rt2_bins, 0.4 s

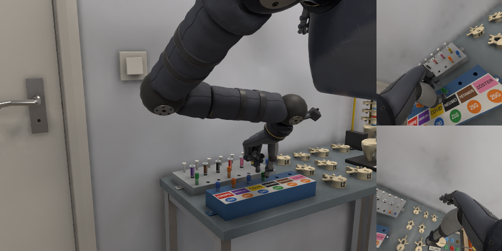R 529 -206 437, 0 0 -100, 100 0 0, 96, tips 15 -12 123, 21 106 124, 4 106 125, -13 107 122, -28 104 102. L 443 5 49, 5 0 -100, -98 -17 -5, 11, tips 15 -29 125, 15 -66 126, 6 -43 73, -10 -40 65, -21 -39 58. Camera -328 466 367, 93 -30 -21, -31 -95 -2

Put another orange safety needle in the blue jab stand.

0 128 128 128 128 128 128 0 128 128 128 128 128 128 128 128 128 128 128 128 128 128 128 162 148 144 130 128 128 227 128 128 128 128 128 128 128 128 128 128 128 129 128 128 128
